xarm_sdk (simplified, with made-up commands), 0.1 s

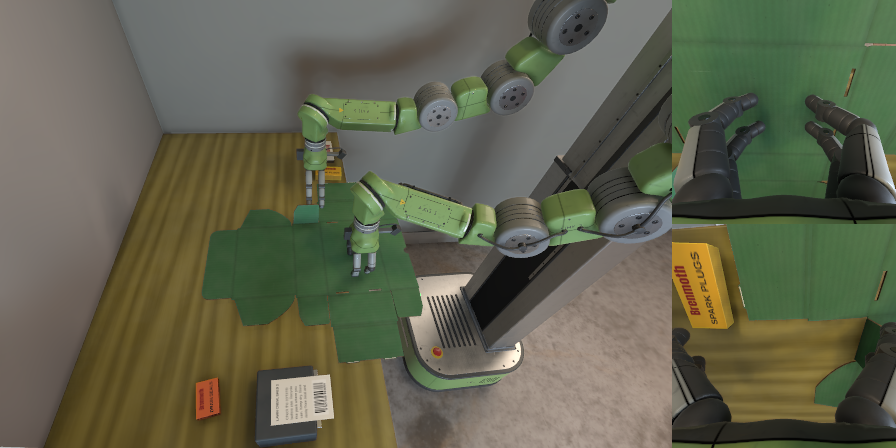R 610 -243 826, 0 0 -100, 4 100 0, 126, tips 18 -101 127, 18 103 128, -18 101 130, -18 -100 130. L 512 41 809, 0 0 -100, 0 100 0, 52, tips 19 31 146, 18 -37 148, -18 -31 147, -18 35 149. Base. Camera 679 528 1546, -13 -64 -76, -99 12 7
right.set_servo_cartesian([610.0, -242.9, 825.7, -180.0, 0.1, 177.6])
right.set_gripper_position(850)
right.move_thumb(18.3, -100.9, 127.1)
right.move_index(18.4, 102.8, 128.5)
right.move_middle(-18.4, 100.7, 129.6)
right.move_ring(-18.4, -100.5, 129.8)
left.set_servo_cartesian([511.5, 40.7, 808.5, 180.0, -0.2, -179.9])
left.set_gripper_position(349)
left.move_thumb(18.6, 30.7, 146.3)
left.move_index(18.4, -37.0, 147.6)
left.move_middle(-18.4, -31.0, 146.9)
left.move_ring(-18.4, 35.1, 148.5)
base.move(0.0, 0.0, 0.0)

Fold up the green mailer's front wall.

right.set_servo_cartesian([555.2, -231.5, 830.3, -180.0, 0.1, 171.8])
right.move_thumb(18.3, -101.3, 126.7)
right.move_index(18.4, 103.1, 128.3)
right.move_middle(-18.4, 102.4, 128.9)
right.move_ring(-18.4, -102.3, 128.2)
left.set_servo_cartesian([537.0, 41.7, 809.5, 180.0, -0.1, -179.9])
left.set_gripper_position(310)
left.move_thumb(18.5, 30.1, 147.0)
left.move_index(18.4, -30.8, 146.6)
left.move_middle(-18.4, -30.9, 146.9)
left.move_ring(-18.4, 30.9, 146.5)
base.move(-0.2, 0.0, 0.0)
